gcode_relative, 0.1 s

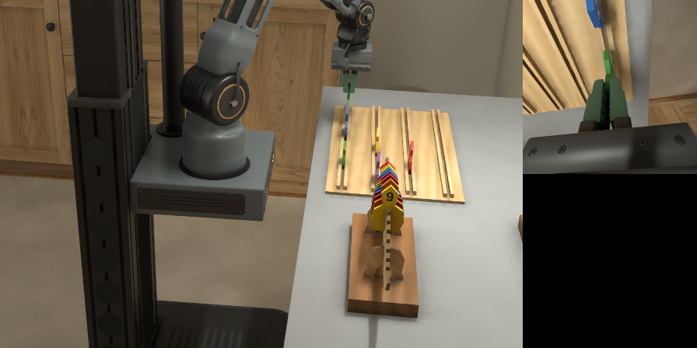R 353 327 116, 0 1 -100, -100 3 0, 6. Base. Camera 299 -1675 888, -7 89 -46, 100 9 2

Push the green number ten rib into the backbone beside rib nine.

G91 G1 X0.5 Y-3.1 Z22.7 A0.1 B-0.1 C0.5 S0.2
